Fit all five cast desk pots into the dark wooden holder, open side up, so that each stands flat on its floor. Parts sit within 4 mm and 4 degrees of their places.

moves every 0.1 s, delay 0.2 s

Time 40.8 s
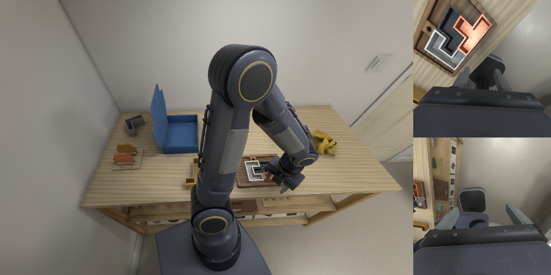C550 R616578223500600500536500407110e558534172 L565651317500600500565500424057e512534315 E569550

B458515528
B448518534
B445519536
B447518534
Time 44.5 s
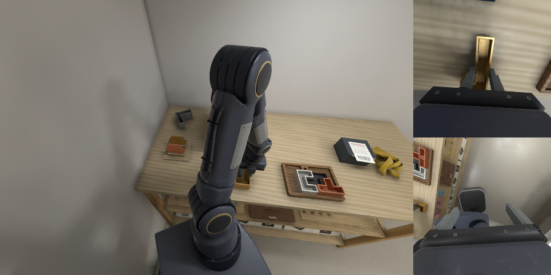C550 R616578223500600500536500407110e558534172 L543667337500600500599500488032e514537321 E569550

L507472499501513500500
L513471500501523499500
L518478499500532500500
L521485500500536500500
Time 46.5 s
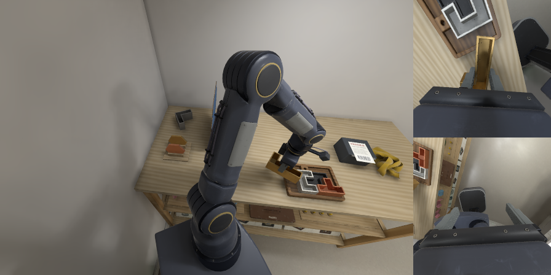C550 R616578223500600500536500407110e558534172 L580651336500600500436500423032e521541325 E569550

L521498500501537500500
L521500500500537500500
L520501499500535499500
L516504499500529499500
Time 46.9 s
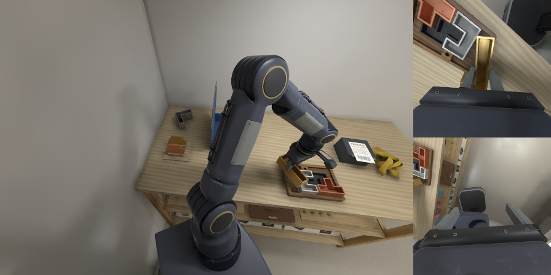C550 R616578223500600500536500407110e558534172 L589650336500600500406500467032e526545329 E569550

L512505499500521499500
L506504500500512500500
hold
L499499499
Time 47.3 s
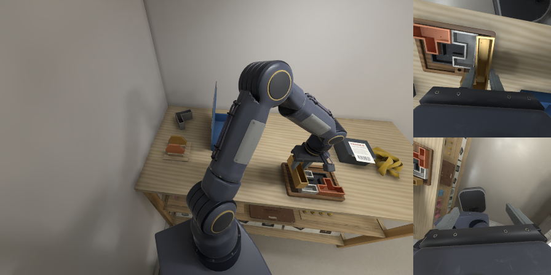C550 R616578223500600500536500407110e558534172 L595652336500600500400500505032e531549332 E569550

hold
hold
hold
hold
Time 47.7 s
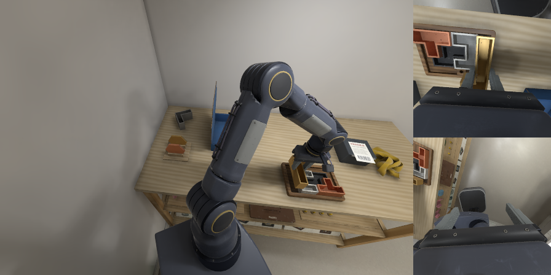C550 R616578223500600500536500407110e558534172 L597653336500600500401500512032e532550332 E569550

L498500499
L498502499499500500500
L498503499
L499504499
L500504499
L500504499
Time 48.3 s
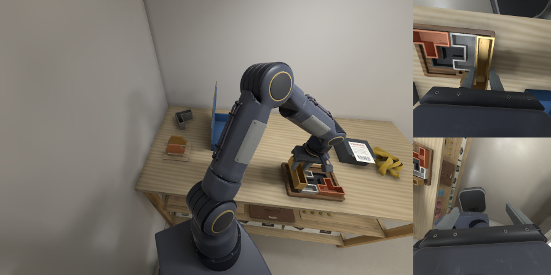C550 R616578223500600500536500407110e558534172 L596654336500600499401500511032e532550333 E569550

L499504499
L498505499
L499505500
L500504500
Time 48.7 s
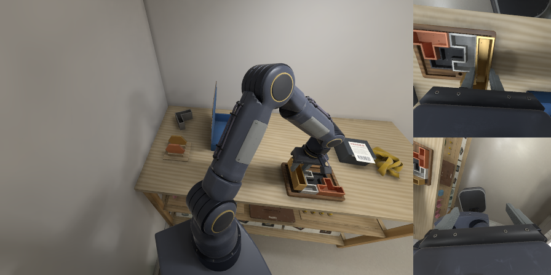C550 R616578223500600500536500407110e558534172 L596656336500600499401500512032e533551333 E569550

L500504500
L499504499
L499505499
L499504499
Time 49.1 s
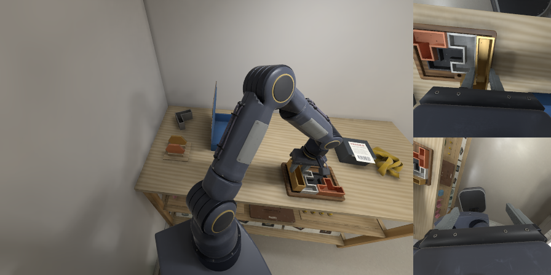C550 R616578223500600500536500407110e558534172 L596658336500600499401500512032e534552334 E569550

L499504500
L499504500
L499505499
L499505499
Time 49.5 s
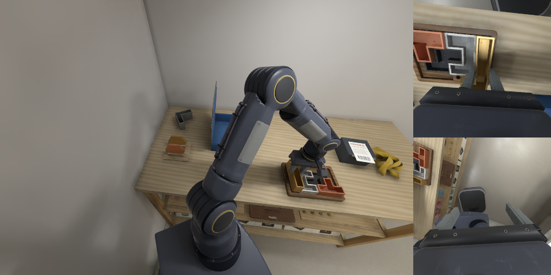C550 R616578223500600500536500407110e558534172 L596661336500600499401500512032e535553334 E569550

L499504499
L500503500
hold
hold
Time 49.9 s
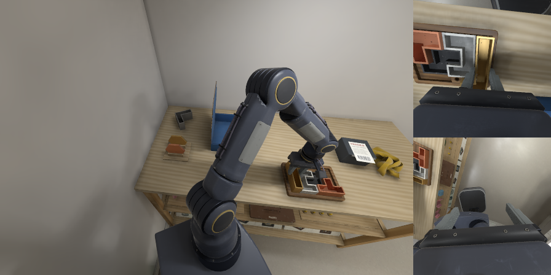C550 R616578223500600500536500407110e558534172 L596663336500600499401500512032e536554335 E569550

L499500500
hold
L499499500500500500500
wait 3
L499500499500500500515
hold
hold
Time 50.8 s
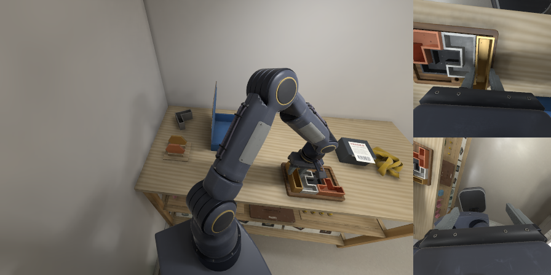C550 R616578223500600500536500407110e558534172 L596664336500600500401500511032e537554335 E569550

hold
hold
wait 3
L499491500
L496482500500498499510
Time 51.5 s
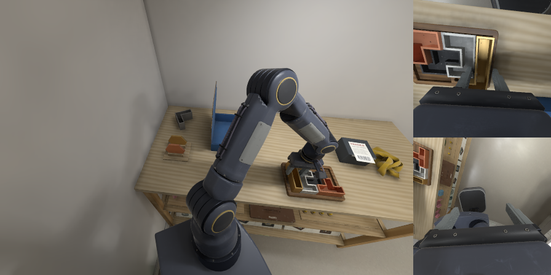C550 R616578223500600500536500407110e558534172 L596664336500600500401500511047e537554335 E569550

L481475501500491499500
L462476502500483500500
L449482504500477500500
L443488504499474500500
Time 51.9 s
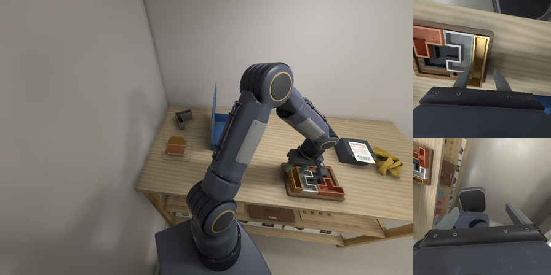C550 R616578223499600500536500407110e558534172 L591657336501600500400501503057e532550333 E569550

L442493504499473500500
L442494504500473501500
L441495504500473501500
L441495504500473501500
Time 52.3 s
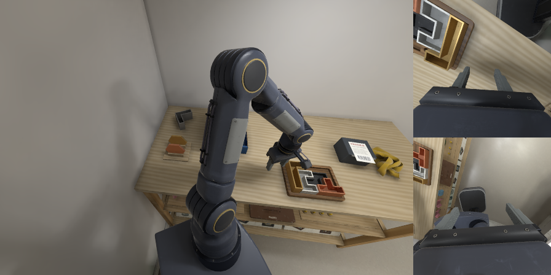C550 R616578223499600500536500407110e558534172 L569652338501600499406501467057e514541328 E569550

L443495504500473500500
L443495505500473500500
L443495504500474501500
L443495504500474501500
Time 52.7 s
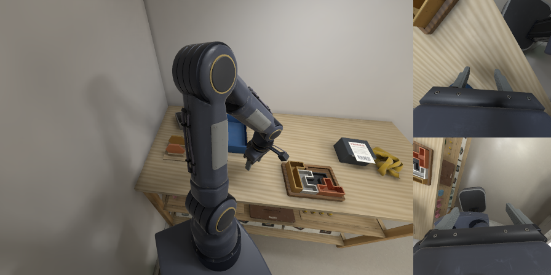C550 R616578223499600500536500407110e558534172 L545650340501600500426501433057e497535319 E569550

L443495504500473501500
L442495505500473500500
L442495505500474500500
L442495505500474501500
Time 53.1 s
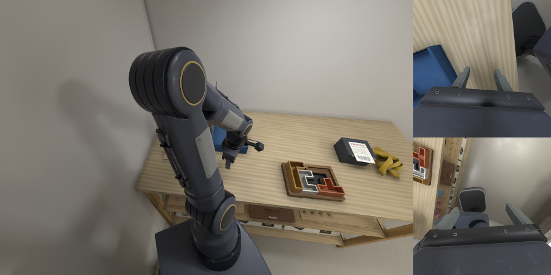C550 R616578223499600500536500407110e559534172 L522648342501600500457501410057e484533306 E569550

L442495504499473501500
L442495505500473501500
L441495506500473501500
L441495507500472501500
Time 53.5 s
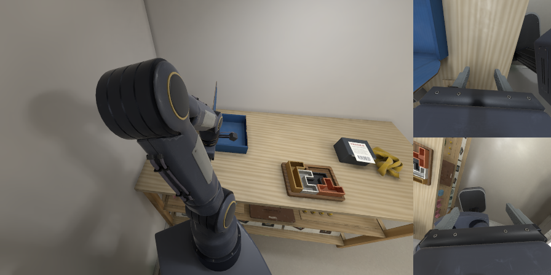C550 R616578223499600500536500407110e559534172 L498647344502600500493500400057e479532294 E569550

L443495511500471501500
L445495518500469501500
L450495528499466501500
L457495537499465501500
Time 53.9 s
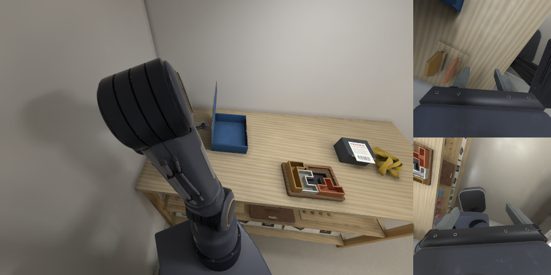C550 R616578223500600500536500407110e559534172 L475645348501600501534500406057e481531291 E569550

L467495546500465501500
L478496551501467501500
L487496555500468501500
L495497556500471500500
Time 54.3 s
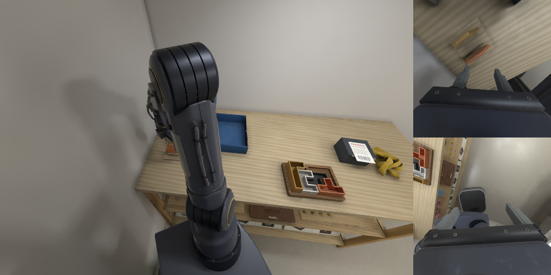C550 R616578223500600500536500407110e559534172 L460643361501600500571499429057e489533310 E569550

L500497556501473500500
L501497557501473500500
L501497557501473500500
L501498557500473500500
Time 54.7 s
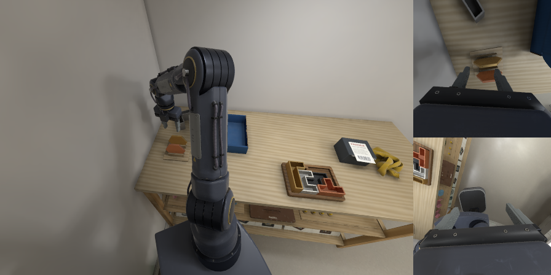C550 R616578223500600500536500407110e559534172 L457642384500600500594500466057e499542332 E569550

L501500555500474500500
L501505555501474500500
L501516550501476500500
L501526542501480500500
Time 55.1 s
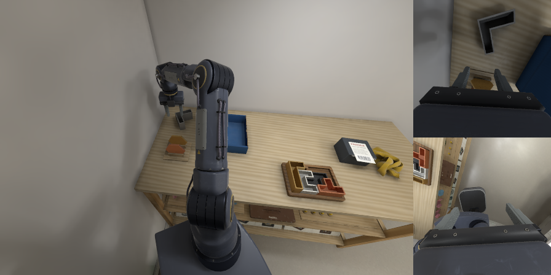C550 R616578223500600500536500407110e559534171 L458641411500600499600500509057e502557350 E569550

L500529526501487500500
L499526513501493500500
L499515503
hold
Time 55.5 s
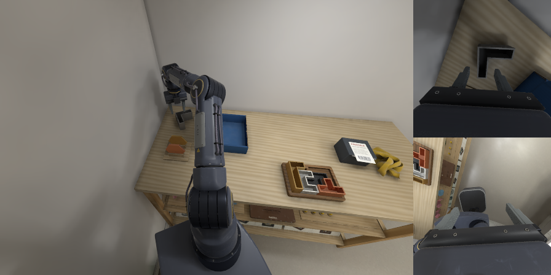C550 R616578223500600500536500407110e559534171 L458652426500600499594500533057e499575361 E569550

hold
hold
hold
L499508499500499500492
L499516499
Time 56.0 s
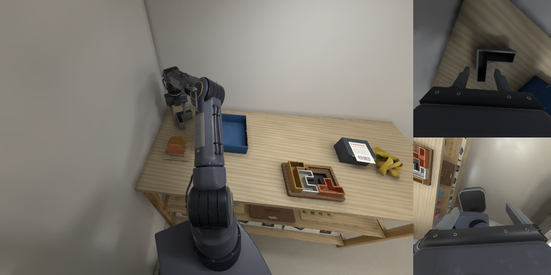C550 R616578223500600500536500407110e559534171 L458655427500600500594500534057e499578363 E569550

L500519498
L500516498
L500515498
L499512499
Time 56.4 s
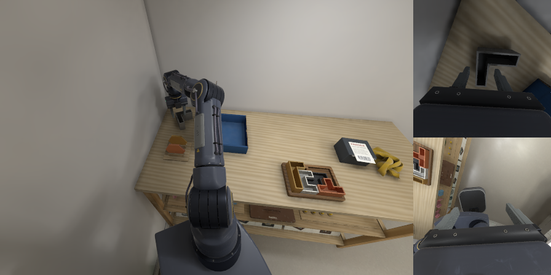C550 R616578223500600500536500407110e559534171 L458660427500600500594500535054e499580363 E569550

L499508499
hold
hold
L500499499501499500472
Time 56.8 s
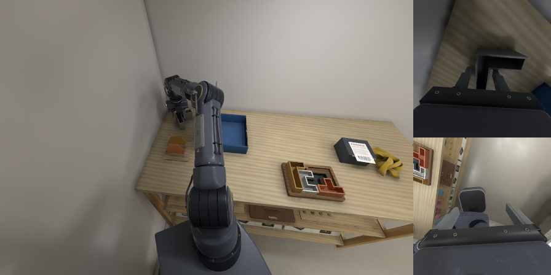C550 R616578223500600500536500407110e559534171 L458665427500600500594500535049e499582364 E569550

hold
L499498499500500500500
hold
hold
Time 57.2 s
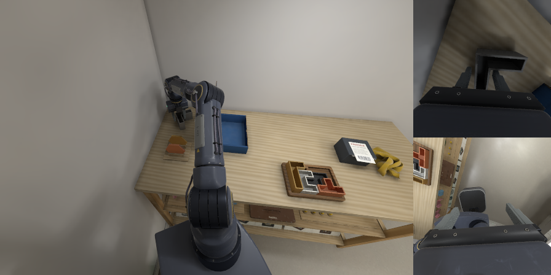C550 R616578223500600500536500407110e559534171 L458666427500600500593500536049e499582364 E569550

hold
hold
hold
L500481498
L500462498
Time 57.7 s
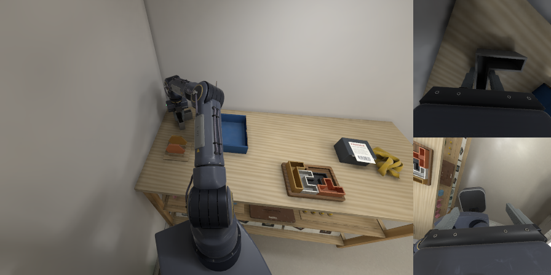C550 R616578223500600500536500407110e559534171 L458665427500600500594500535032e499582364 E569550

L500446499
L501441498
L502441497500501500500
L503439496
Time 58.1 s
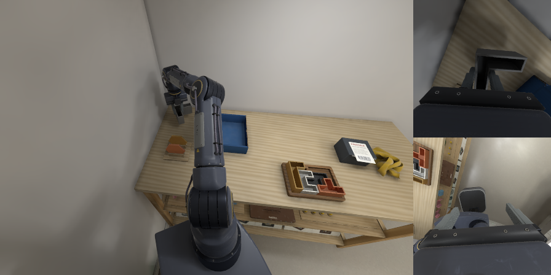C550 R616578223500600500536500407110e559534171 L458650427500600500594500535032e499576362 E569550

L504440495500502500500
L506440494500502499500e498486491
L507442493500503499500e498489491
L510443492501504500500
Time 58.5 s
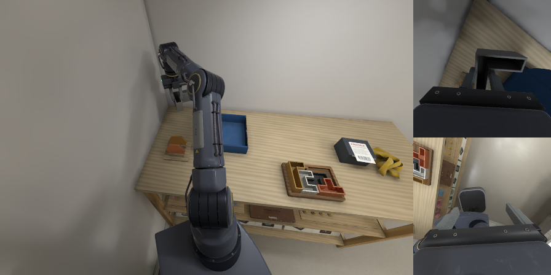C550 R616578223500600500536500407110e559534171 L460628426500600500594500534032e498568357 E569550

L512444489500505500500
L517444486500506500500
L523450481500508500500
L530456476500511500500
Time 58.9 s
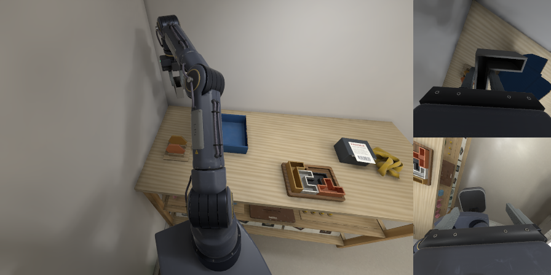C550 R616578223500600500536500407110e559534171 L465602422500600500596500527032e497562353 E569550

L538469470500513499500
L543482467500515499500
L545490464500517500500
L546493463500517500500
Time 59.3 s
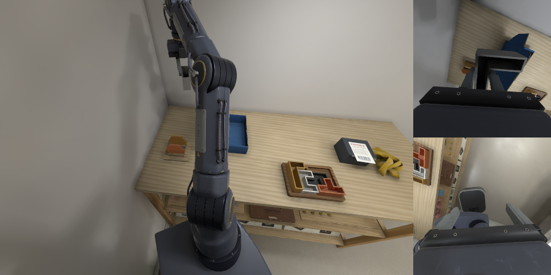C550 R616578223500600500536500407110e559534171 L478587412500600500599500512032e502551343 E569550

L547495463500517499500
L546495464499517499500
L547494464499517499500
L547494464500517499500
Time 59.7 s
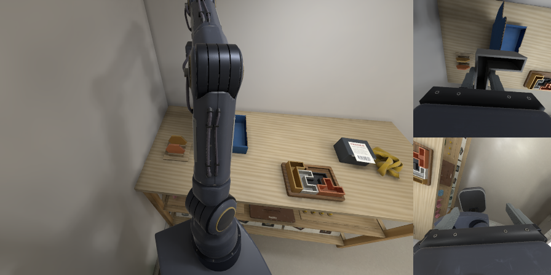C550 R616578223500600500536500407110e559534172 L497585398500600501599501488032e502537322 E569550

L547494464500517499500
L547494464500517499500
L547494464500517500500
L546495464499517500500
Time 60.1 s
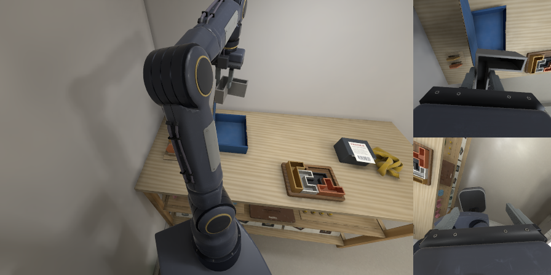C550 R616578223500600500536500407110e559534172 L514584385500600501594500466032e487534312 E569550

L547495464499517500500
L548495464499517499500
L546495464500516499500
L546494464500516499500
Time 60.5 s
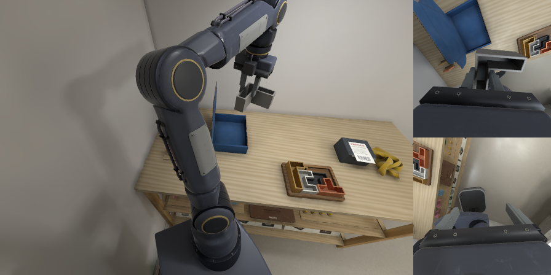C550 R616578223500600500536500407110e559534172 L536582369499600500581501442032e484534312 E569550

L547494465500517499500
L548495466499517500500
L549495469499517500500
L551495471500518500500
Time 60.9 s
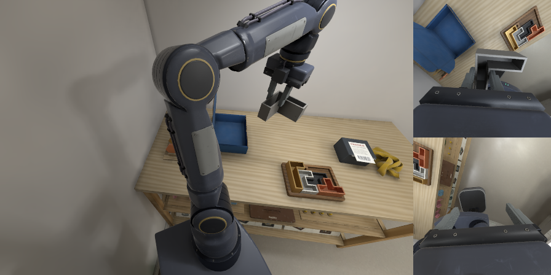C550 R616578223500600500536500407110e559534172 L556580355500600501565500424032e489534313 E569550

L552495476500518499500
L553495480500518499500
L556494485500518499500e554506495
L556495490500518500500
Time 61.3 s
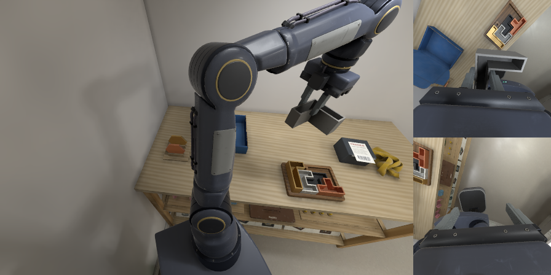C550 R616578223500600500536500407110e558534172 L577578344500600500544500410032e504533313 E569550

L558495495500518499500
L557497499500517499500
L555504502500516499500
L552514503500515500500
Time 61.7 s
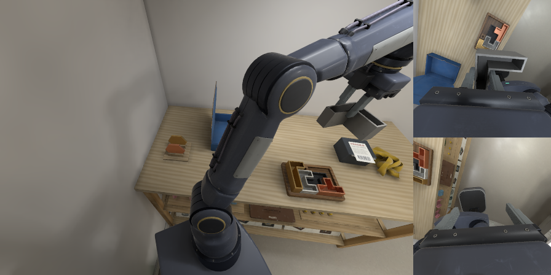C550 R616578223500600500536500407110e558534172 L601576341500600500520500402032e528537312 E569550

L544529503500513499500
L534541502501510499500
L524548501501507499500
L518551501500505499500
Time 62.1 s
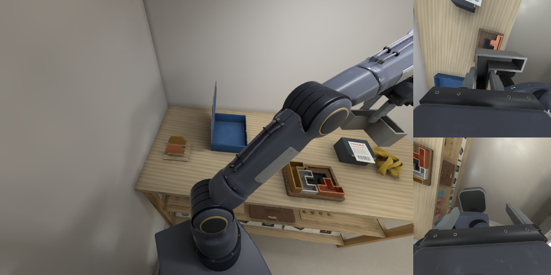C550 R615578223500600500536500407110e558534172 L621585342500600500499500400032e552552314 E569550

L513554501500504499500
L510556501500504500500
L507556501
L505556501500501499500
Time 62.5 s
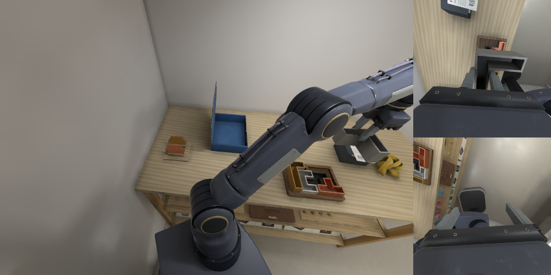C550 R615578223500600500536500407110e558534171 L629608342500600500492500400032e556556315 E569550

L503557500500501499500
L501556499
L500551500
L500545500
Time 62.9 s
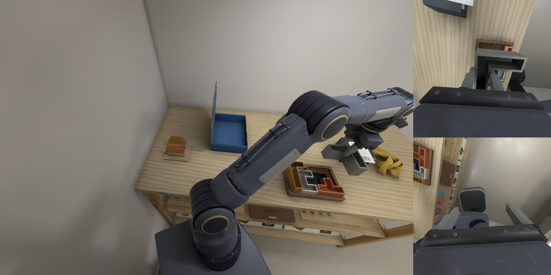C550 R615578223500600500536500407110e558534172 L632632342500600500489500401032e558559317 E569550

L500530500
L499518499500501500500
hold
L498501499
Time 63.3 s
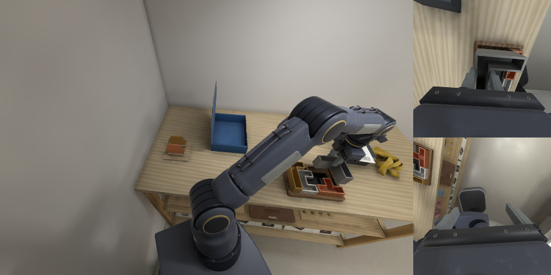C550 R615578223500600500536500407110e558534171 L632648343500600500489500401032e561564318 E569550

hold
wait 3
L499500500499500499500
L498502500
L498503500
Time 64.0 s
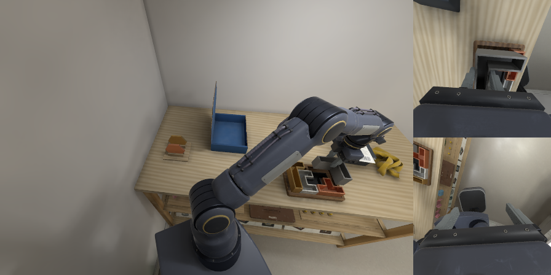C550 R615578223500600500536500407110e558534172 L632650343500600501489501401032e562565319 E569550

L499504499
L499505499
L499505500
L499504500
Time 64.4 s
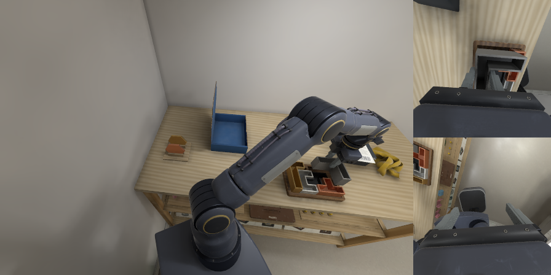C550 R615578223500600500536500407110e558534172 L632652343501600500488500401032e562565319 E569550

L499504500
L499505499
L499505499
L499505499
